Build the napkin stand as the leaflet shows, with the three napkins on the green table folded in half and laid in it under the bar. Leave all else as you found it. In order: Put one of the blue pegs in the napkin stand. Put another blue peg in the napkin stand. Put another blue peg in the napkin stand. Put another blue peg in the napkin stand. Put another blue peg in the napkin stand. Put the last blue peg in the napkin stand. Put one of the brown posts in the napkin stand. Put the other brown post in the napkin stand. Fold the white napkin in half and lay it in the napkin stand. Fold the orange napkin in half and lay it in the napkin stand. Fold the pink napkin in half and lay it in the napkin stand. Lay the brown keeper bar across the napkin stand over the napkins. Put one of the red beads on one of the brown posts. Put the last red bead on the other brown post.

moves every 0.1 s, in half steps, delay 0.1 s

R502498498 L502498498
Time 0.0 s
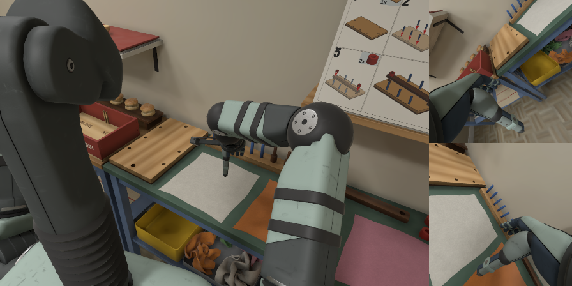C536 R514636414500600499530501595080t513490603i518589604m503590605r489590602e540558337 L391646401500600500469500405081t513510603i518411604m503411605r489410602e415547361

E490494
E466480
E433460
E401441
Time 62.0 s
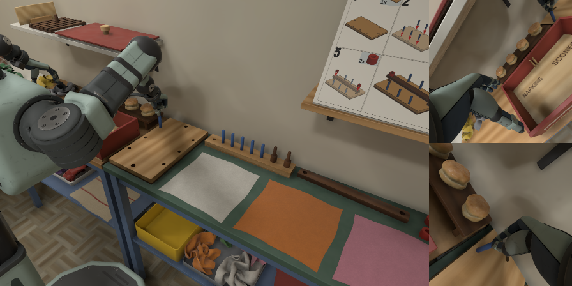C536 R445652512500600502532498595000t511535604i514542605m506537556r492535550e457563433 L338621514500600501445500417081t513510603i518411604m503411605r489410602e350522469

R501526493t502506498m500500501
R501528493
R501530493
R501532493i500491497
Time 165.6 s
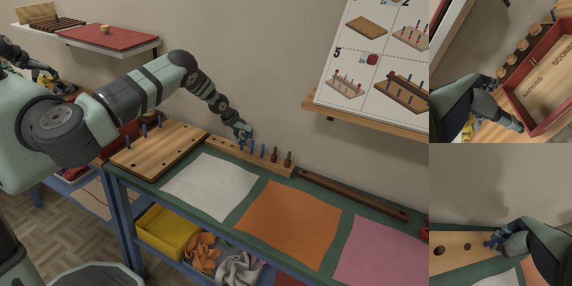C536 R529659474500600500598500520003t512530604i521546606m505545605r492534551e480567420 L339621515500600500445500417081t513510603i518411604m503411605r489410602e350522469

R499488496
R499480496r500501498
R499470496
R496460496
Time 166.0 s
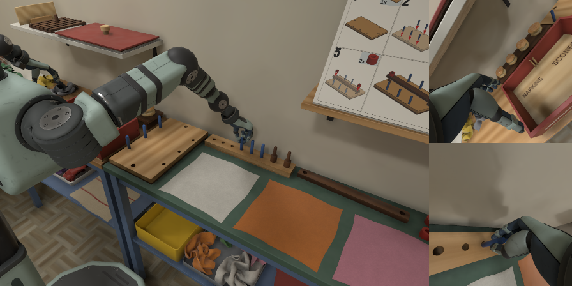C536 R529655474500600500598500520003t512530604i521546606m505545605r492534549e480564419 L339621515500600500445500417081t513510603i518411604m503411605r489410602e350522469

R493454496500498500500r500501499
R480456492500492500500
R462466485500488500500
R448480479501484501500
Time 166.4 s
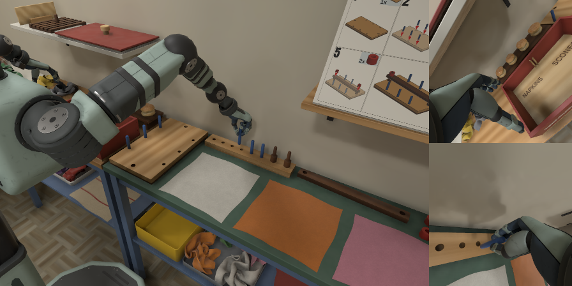C536 R524646472500600500597500525003t512530604i521546606m505545605r492535548e480554415 L339621515500600500445500417081t513510603i518411604m503411605r489410602e350522469

R440492478501482501500m500495498r500501499
R439498479500482500500e504478482
R440500481500480500500e503480483
R439500479500480500500e499480487
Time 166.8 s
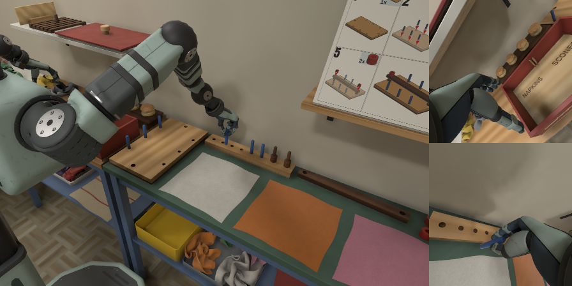C536 R511645468500600500592500539003t512530604i521546606m506545605r491536547e480547410 L339621515500600500445500417081t513510603i518411604m503411605r489410602e350522469

R440498478500482500500
R440498478499482501500
R439500476499480501500
R439500479500480500500
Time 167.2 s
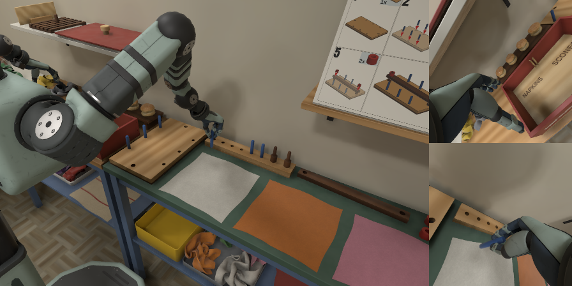C536 R497645463500600500585500552003t512530604i521546606m506545605r492536547e479543408 L338621515500600500445500417081t513510603i518411604m503411605r489410602e350522469

R440500478500482500500
R440498478500482500500
R440498478500480500500
R439498479501480501500
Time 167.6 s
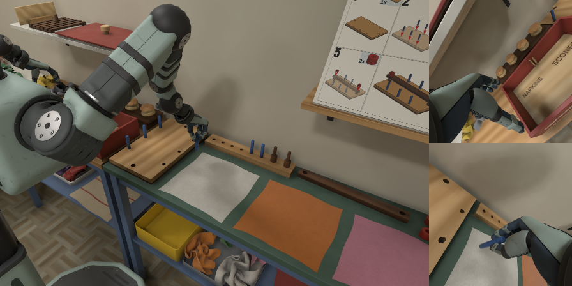C536 R484645459501600500577500564003t512530604i521546606m506545605r492536547e477539408 L338621515500600500445500417081t513510603i518411604m503411605r489410602e350522469

R439500476500482503500
R440500478499482501500
R439500479500480500500t504514496i497488496
R442500479500482500500
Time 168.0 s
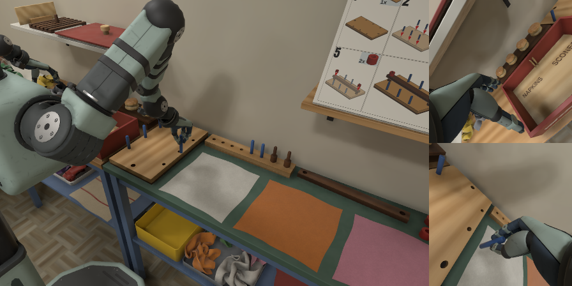C536 R471645454500600500567500574003t512530605i521546606m506545605r492536547e473537409 L339621515500600500445500417081t513510603i518411604m503411605r489410602e350522469

R445500479500484500500
R452500480500484500500
R459500485500486500500
R470508487500490500500
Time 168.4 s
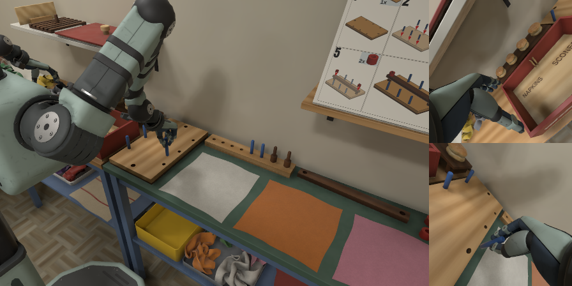C536 R460645450500600500557500582002t512530605i521546607m506545605r492536547e468536412 L338621515500600500445500417081t513510603i518411604m503411605r489410602e350522469

R482516490500494500500
R491516494
R497510497
R500504497
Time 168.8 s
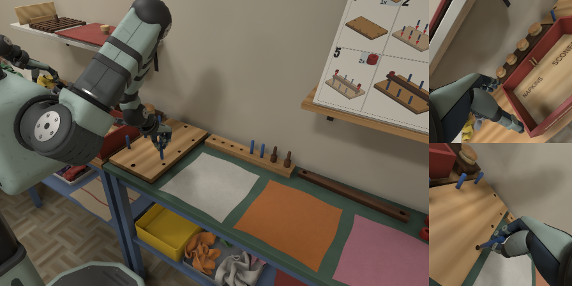C536 R457649450500600500555500583002t512530605i521546607m506545605r492536547e466538415 L338621515500600500445500417081t513510603i518411604m503411605r489410602e350522469

hold
R500500497
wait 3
R500500497
R500504497
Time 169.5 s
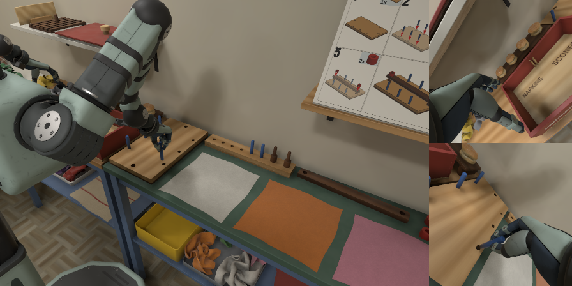C536 R457649450500600500555500583002t512530605i521546607m506545605r492536547e466538416 L338621515500600500445500417081t513510603i518411604m503411605r489410602e350522469

R503508497501500499500
R503508497t504514495i496488495m499496498
R501508499501500499500
R500510497501500499500
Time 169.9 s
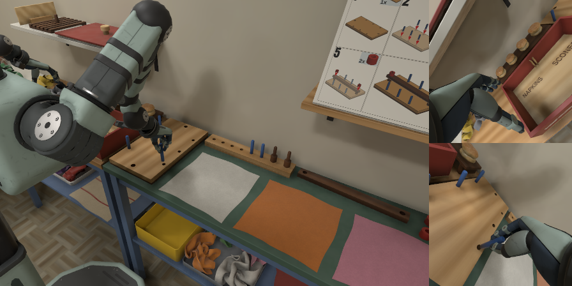C536 R458651450501600500555499583002t512530605i521546606m505545605r492536547e466540417 L338621515500600500445500417081t513510603i518411604m503411605r489410602e350522469

R501510496
R503508497503500500500t504515495i496487495
R500508497
R500506497t504516494m500496498
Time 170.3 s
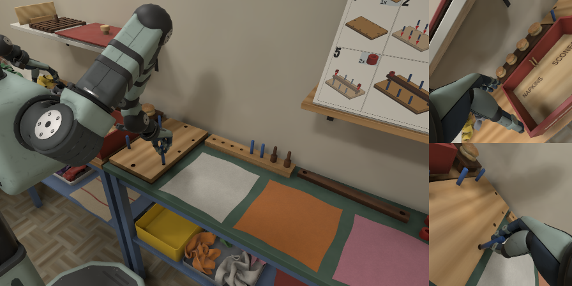C536 R458653449501600501555498583003t512530605i520546607m505545605r492536547e466542419 L338621515500600500445500417081t513510603i518411604m503411605r489410602e350522469

R500504497i497486494e507508501
R500502497e506506500
R500504497e503506503
R500504497e503508503
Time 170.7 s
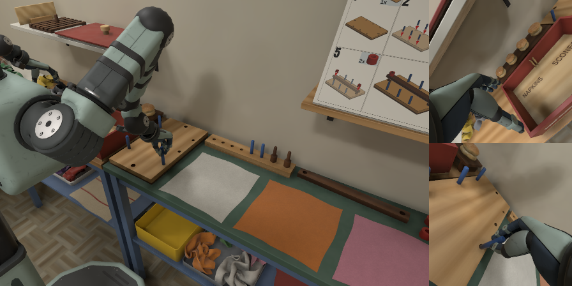C536 R458654449501600502555498583002t512530605i520546606m505545605r492536547e467544419 L338621515500600500445500417081t513510603i518411604m503411605r489410602e350522469

R500504497e503508503
R500506497e503508503
R500508497e501510504
R500508497e501510504
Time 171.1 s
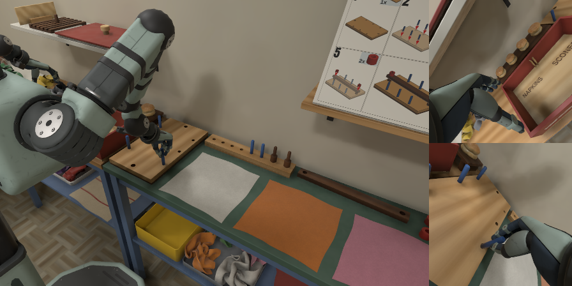C536 R458656449501600501555498583002t512530605i520546606m505545605r492536547e467545420 L338622515500600500445500417081t513510603i518411604m503411605r489410602e350522469

R500508497e501510504
R500508497e504510504
R500508497
R500508497
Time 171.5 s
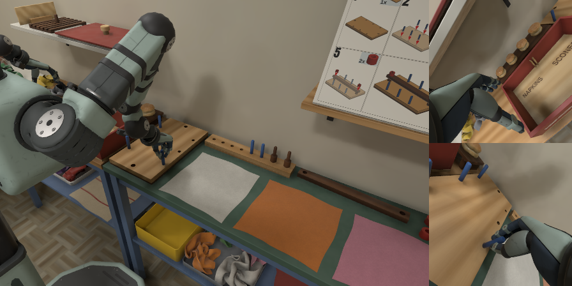C536 R458658449501600502555498583002t512530605i520546606m505545605r492536547e467547421 L338621515500600500445500417081t513510603i518411604m503411605r489410602e350522469

R500508497
R500506497
R500504497
R500504497t503517493i497485494m500495498
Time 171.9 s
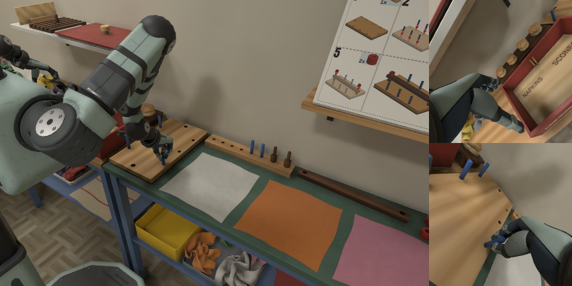C536 R458659450501600502555498583002t512530605i520546606m505545605r492536547e467548422 L338621515500600500445500417081t513510603i518411604m503411605r489410602e350522469

R500498497t503519492i496484493m500495497
hold
Ri494489496m499494497
Rt505515494
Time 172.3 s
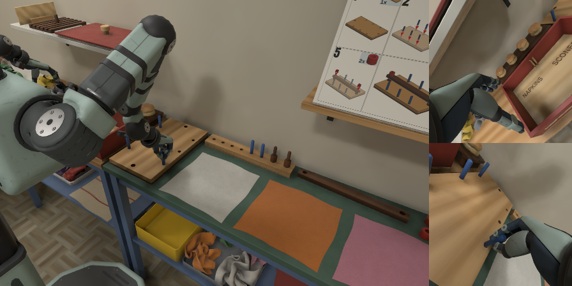C536 R458659449501600501555498583000t510535603i523542605m505543603r492536547e467548422 L338621515500600500445500417081t513510603i518411604m503411605r489410602e350522469

hold
hold
R501500499
Rt504506498i497496498m501501500r500499502
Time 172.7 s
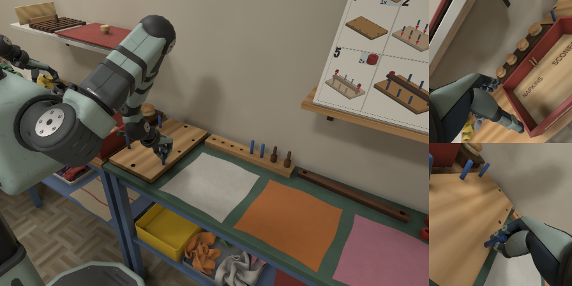C536 R458659449501600501555498583000t509535603i522544606m504542603r492536547e467548422 L338621515500600500445500417081t513510603i518411604m503411605r489410602e350522469

Rt504493501i499508500m501512501r500498505
Rt503484501i499512499m501517501r500499506
Rt502482502i498514499m501518502r500499505
Rt500488501i498511499m501513502r500499504
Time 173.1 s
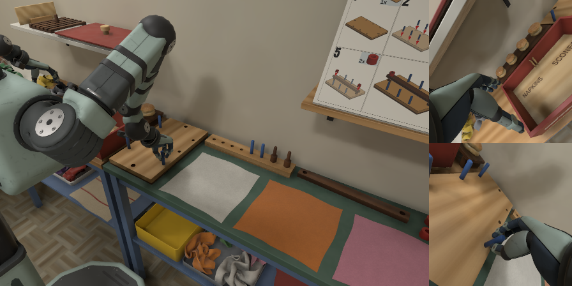C536 R458659450501600502555498583021t513522604i521555605m505557605r492535553e468548422 L338621515500600500445500417081t513510603i518411604m503411605r489410602e350522469

Ri499506500m501505501r500499503
Rt500499500m500501500
Ri500499500m500499500
Ri500499500
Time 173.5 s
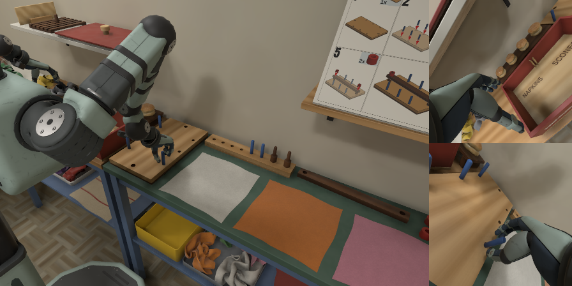C536 R458659449501600502555498583031t513518605i520561605m505562605r492534556e467548422 L338621515500600500445500417081t513510603i518411604m503411605r489410602e350522469

hold
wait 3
R500498497
R500492497
R500484497
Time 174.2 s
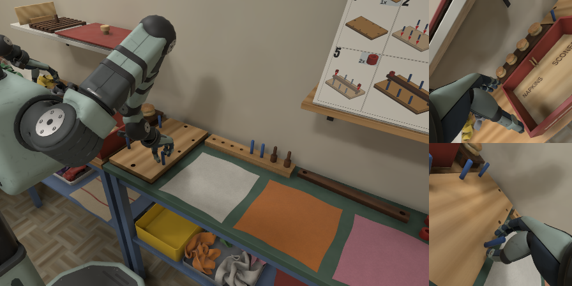C536 R458659449501600501555498583030t513518605i520560605m505561606r492534556e467548422 L338621515500600500445500417081t513510603i518411604m503411605r489410602e350522469

R500474497
R500464497
R504456499500502500500
R514454500500504500500
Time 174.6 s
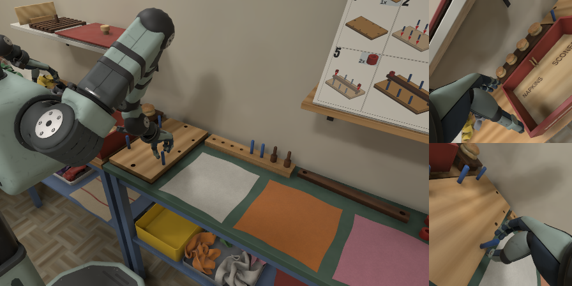C536 R458652449501600501555498583030t513518605i520560605m505561606r492534556e467541417 L338621515500600500445500417081t513510603i518411604m503411605r489410602e350522469

R537470505500510500500
R557488511500516500500
R565496514500518500500
R568498514500518500500
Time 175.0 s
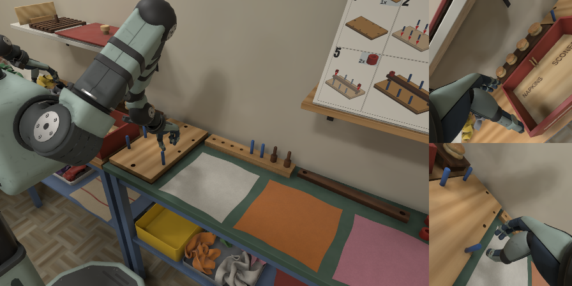C536 R467647452501600501563498578030t513518605i520560605m505561606r492534556e472538410 L338621515500600500445500417081t513510603i518411604m503411605r489410602e350522469

R567498512500518500500
R565498511500518500500
R564500512500518500500
R565500514500518500500
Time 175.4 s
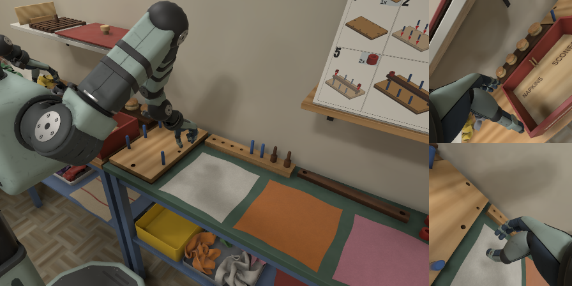C536 R482647455501600501573498568030t513518605i520560605m505561606r492534556e478539407 L338621515500600500445500417081t513510603i518411604m503411605r489410602e350522469

R567500515500520500500
R565498514501520501500
R567498512500518500500e520518494
R567498512500518500500
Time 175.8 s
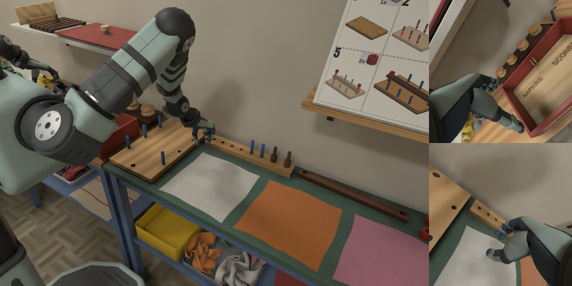C536 R497647459501600501582499557030t513518605i520560605m505561606r492534556e481542405 L339621515500600500445500417081t513510603i518411604m503411605r489410602e350522469

R564498512500518500500
R564498512500518500500
R564500512500518500500
R565498514500518500500
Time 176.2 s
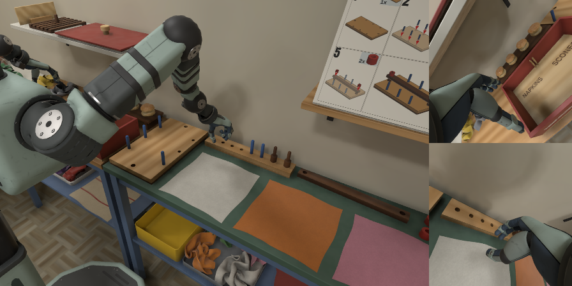C536 R511647462500600500589500545030t513518605i520560605m505561606r492534556e484546406 L339621515500600500445500417081t513510603i518411604m503411605r489410602e350522469

R565498514500518500500
R565498514500520500500
R565500511500520500500
R564502512501518499500
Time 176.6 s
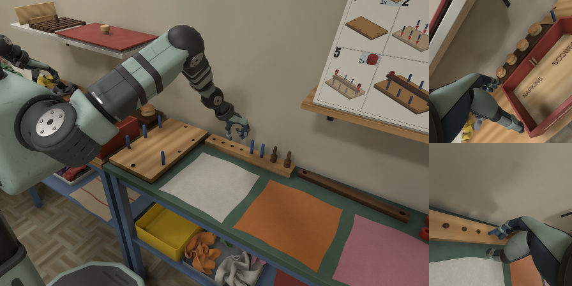C536 R526647466500600500595500531030t513518605i520560605m505561606r492534556e484553410 L339621515500600500445500417081t513510603i518411604m503411605r489410602e350522469

R557508511501516499500
R547518507500514500500
R527532504
R508540500
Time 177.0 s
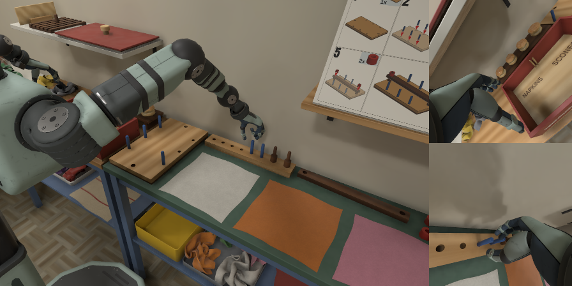C536 R537650468500600500598500520030t513518605i520560605m505561606r492534556e484562414 L339621515500600500445500417081t513510603i518411604m503411605r489410602e350522469

R501536499
R499528499
R497520497
R500510497
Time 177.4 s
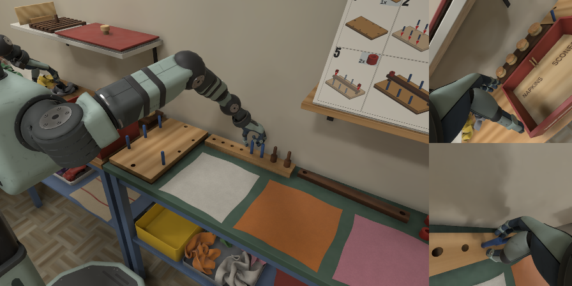C536 R538658468500600500598500521030t513518605i520560605m505561606r492534556e485567416 L339621515500600500445500417081t513510603i518411604m503411605r489410602e350522469

R500504497
hold
hold
Rt500503500i500498500m500497500
Rt500506500i500495500m500494500
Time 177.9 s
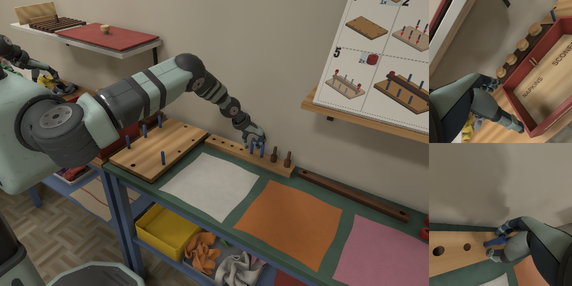C536 R538659468500600500598500521029t513518605i520560605m505560606r492534556e485568416 L339621515500600500445500417081t513510603i518411604m503411605r489410602e350522469

Ri500495500
Rt500505500i500495500m500494500
Rt500505500i500495500m500494500
Rt500504500i500495500m500494500
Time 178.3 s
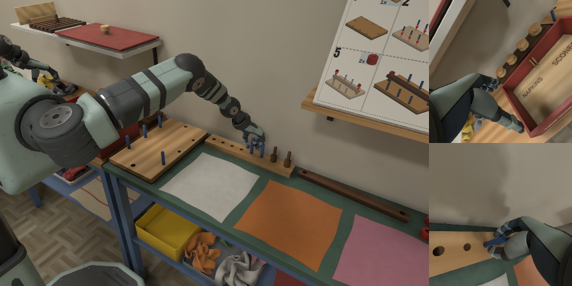C536 R538659468500600500598500521016t513525605i520554605m505553606r492534556e485568416 L339621515500600500445500417081t513510603i518411604m503411605r489410602e350522469

Rt500505500i500494500m500494500
Rt500505500i500494500m500494500
Rt500505500i500494500m500494500
Rt500502499i500498499m500498499
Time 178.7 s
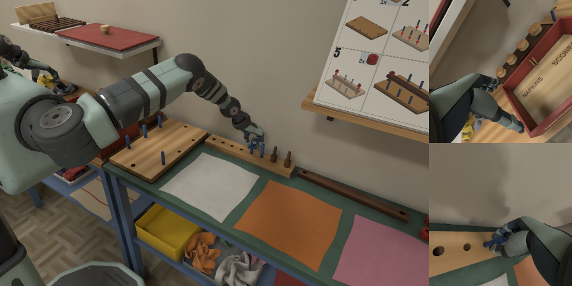C536 R538659468500600500598500521006t513529605i521548606m505546606r492534556e485567416 L339621515500600500445500417081t513510603i518411604m503411605r489410602e350522469

Rt501508497i499496498m500497498r500500499
Rt501515494i498494497m499495496r500500497
Rt502518493i498492497m499493496
Ri498491497
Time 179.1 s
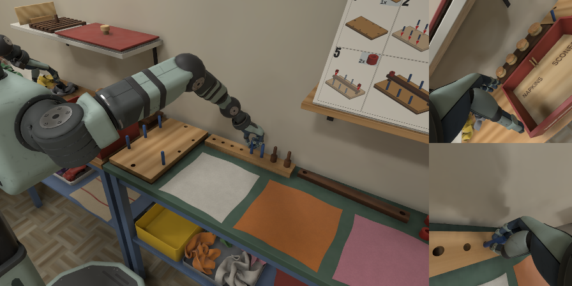C536 R538659468500600500598500521002t512531604i520548605m505545604r492534553e485568416 L339621515500600500445500417081t513510603i518411604m503411605r489410602e350522469

Ri498490496r500500498
Rt502514495i497488496m500497499r500500498
Ri497487495r500500498
hold
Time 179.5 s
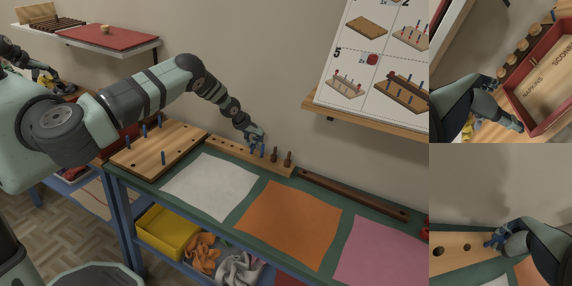C536 R538659468500600500598500521000t512533603i521549606m505542603r492534551e485567416 L339621515500600500445500417081t513510603i518411604m503411605r489410602e350522469

R497492497r500500498
R497484497
R500474497
R499466496t504513495i495487495r500501498
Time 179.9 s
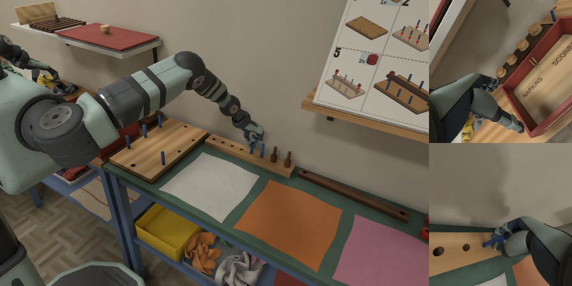C536 R538656468500600500598500521000t511534603i522548606m505542603r492534549e485565415 L339621515500600500445500417081t513510603i518411604m503411605r489410602e350522469

R494456497
R486454497500496500500
R469460497500490500500
R452472497500484500500i498486495m501500501r500501499
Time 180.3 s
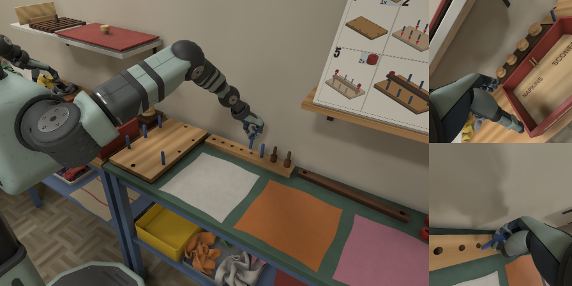C536 R534647468500600500597500524000t513533603i520550606m504541603r492535548e484557412 L339621515500600500445500417081t513510603i518411604m503411605r489410602e350522469

R442486499500482500500
R436496499500480500500i497484494
R435500500500478500500
R436500499500478500500i495484493r500501500
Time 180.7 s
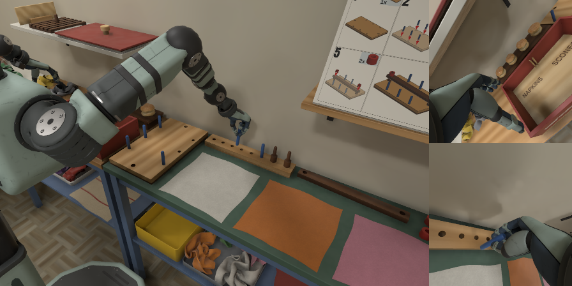C536 R521645468501600500592500539000t513533603i522549606m505541604r492536547e483550410 L339621515500600500445500417081t513510603i518411604m503411605r489410602e350522469

R436498499501480501500
R436498499500480503500e496486493
R435500498499478501500e496490496
R438498498500478500500
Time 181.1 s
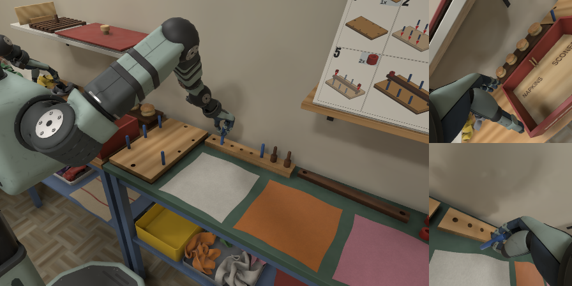C536 R507645468500600500585500553000t512533603i523547606m505542604r492536547e481546408 L339621515500600500445500417081t513510603i518411604m503411605r489410602e350522469

R436498499500480500500t505514495
R436498499500480500500
R436500499500478500500
R436500499500480500500
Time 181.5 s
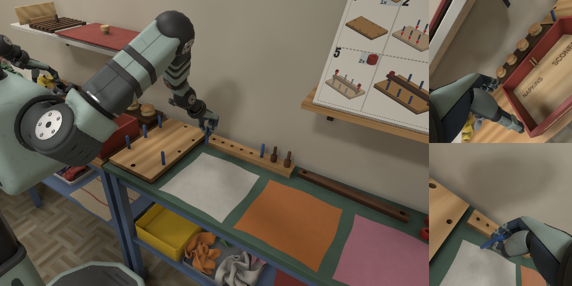C536 R493645468500600500575500566000t512533604i523547606m505542604r492536547e478542409 L338621515500600500445500417081t513510603i518411604m503411605r489410602e350522469

R436498499501480501500
R438498498501480501500
R441500498500480500500
R446500498500480500500
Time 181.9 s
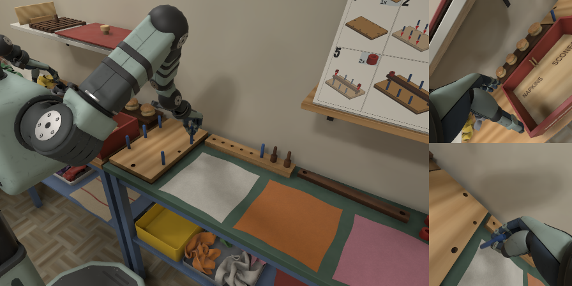C536 R479645468500600500564500577000t512533604i523547606m505542604r492536547e475540410 L338621515500600500445500417081t513510603i518411604m503411605r489410602e350522469

R452500497500484500500
R460502497500488500500t506514494i494485493m500501500
R473510499500492500500
R484516499500494500500
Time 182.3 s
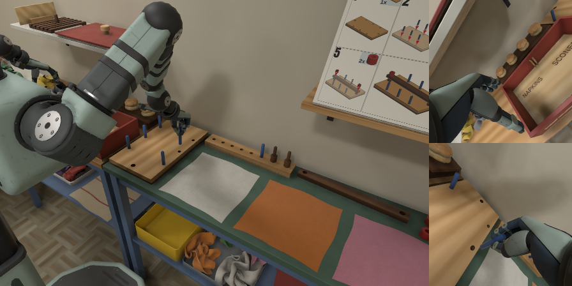C536 R470647468500600500556500583000t513534604i523548606m505542604r492536547e472540413 L338621515500600500445500417081t513510603i518411604m503411605r489410602e350522469

R494514497
R500510497t506509497i495489496m500501501
hold
hold
